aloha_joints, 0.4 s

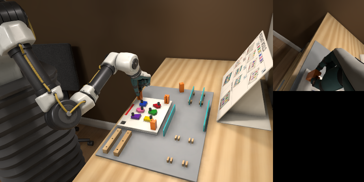R joints -3 27 116 33 -73 -5, 423 -301 67, 0 0 -100, 95 31 0, 7, tips 16 30 125, 16 60 126, 6 45 63, -10 43 56, -22 42 51. Torso joints 440. Base. Camera -185 -914 559, 60 63 -49, 68 -73 -10
[-0.053, 0.479, 2.026, 0.570, -1.277, -0.094, 0.07, 0.016, 0.030, 0.125, 0.016, 0.060, 0.126, 0.006, 0.045, 0.063, -0.010, 0.043, 0.056, -0.022, 0.042, 0.051, 0.440, 0.000, 0.000, 0.000]

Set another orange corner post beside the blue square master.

[-0.056, 0.468, 2.008, 0.564, -1.261, -0.108, 0.00, 0.018, 0.044, 0.120, 0.018, 0.047, 0.121, 0.006, 0.044, 0.063, -0.010, 0.043, 0.056, -0.021, 0.041, 0.051, 0.440, 0.000, 0.000, 0.000]
